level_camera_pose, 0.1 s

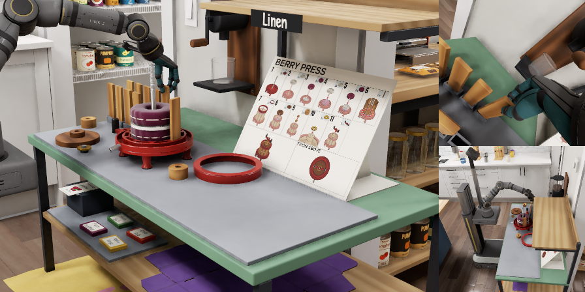R -159 408 1865, -3 100 -2, 80 4 60, 7, tips 13 28 105, 18 48 106, 4 47 106. Base. Camera 558, 0 30 95, 100 0 0
R460602716497600498580504560007t500500500i500500500m500500500 B500500500

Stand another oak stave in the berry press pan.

R456592709498600497573504568000t500506499i500498499m500497500
